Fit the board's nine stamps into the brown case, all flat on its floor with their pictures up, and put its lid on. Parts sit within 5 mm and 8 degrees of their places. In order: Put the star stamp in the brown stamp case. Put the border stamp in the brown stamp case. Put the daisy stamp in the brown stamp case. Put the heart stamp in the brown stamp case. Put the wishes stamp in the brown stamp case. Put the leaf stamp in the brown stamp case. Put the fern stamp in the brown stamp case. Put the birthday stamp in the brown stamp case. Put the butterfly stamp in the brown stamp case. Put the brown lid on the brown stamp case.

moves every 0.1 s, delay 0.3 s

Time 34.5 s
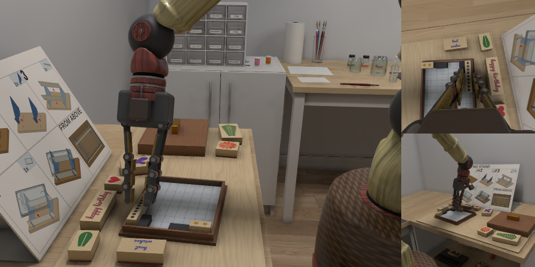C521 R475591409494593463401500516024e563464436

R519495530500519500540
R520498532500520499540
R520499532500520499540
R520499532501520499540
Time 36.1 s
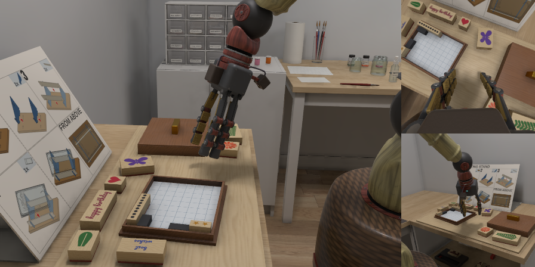C521 R504586457465593486464501593065e603454440

R520500532501520499500
R520502532501519499500
R519505530501518499500
R515507524501515499500
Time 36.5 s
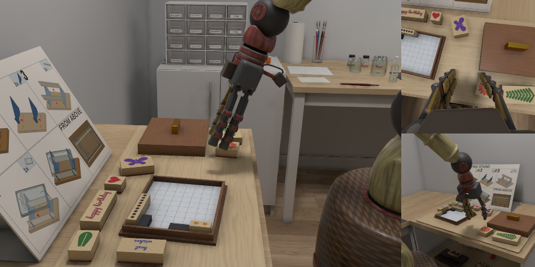C521 R512585470464593496492501600064e609454438

R511509516501510500500
R506507509501505500500
R503505504
hold
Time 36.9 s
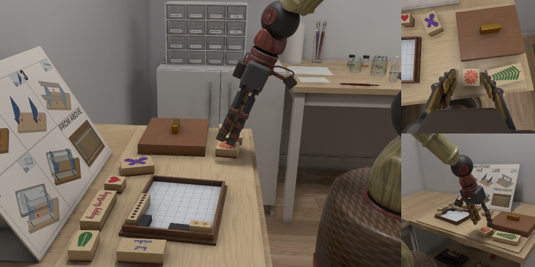C521 R519588480464593505515500599064e610453437

hold
hold
R500502499
R500506498500501500500
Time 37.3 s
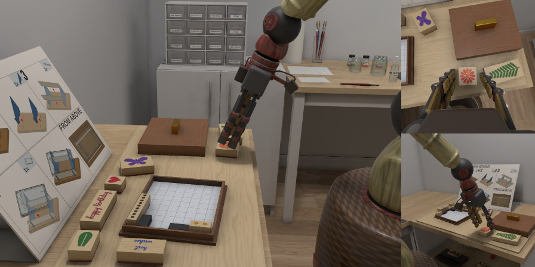C521 R520590482465593507518500598065e609454438

R500509499
R501509500499500499484
R501507500
R501504500500500500500
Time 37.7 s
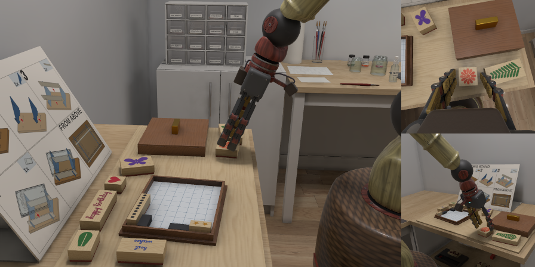C521 R520592481465593507518500598064e608454439

R501501500
hold
hold
R501499500500500500491
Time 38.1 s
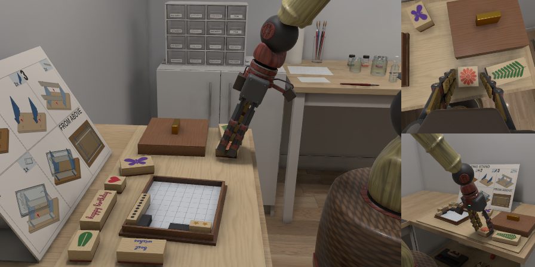C521 R520595482465594507518500598064e605454440

hold
hold
R501499500500500500492
hold
